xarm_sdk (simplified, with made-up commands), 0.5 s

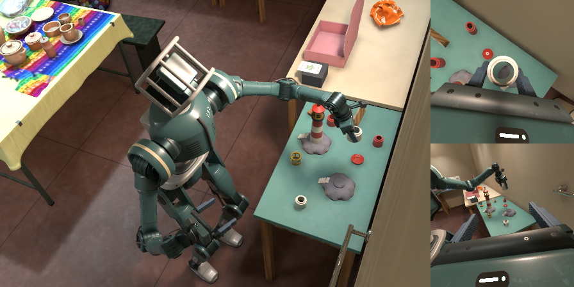R 370 -221 401, 27 96 -8, 96 -27 11, 110. L 570 419 273, 36 21 -91, 50 -86 0, 57. Base. Camera 940 -765 1713, -45 46 -77, 81 58 -13
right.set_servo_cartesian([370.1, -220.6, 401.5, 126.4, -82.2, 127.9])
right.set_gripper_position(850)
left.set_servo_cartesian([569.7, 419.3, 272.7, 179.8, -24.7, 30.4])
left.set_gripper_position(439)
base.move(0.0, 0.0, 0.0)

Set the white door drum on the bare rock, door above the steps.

right.set_servo_cartesian([370.1, -220.8, 401.8, 126.2, -82.1, 128.0])
left.set_servo_cartesian([569.7, 370.1, 194.4, 180.0, -24.8, 50.2])
left.set_gripper_position(381)
base.move(0.0, 0.1, 0.0)
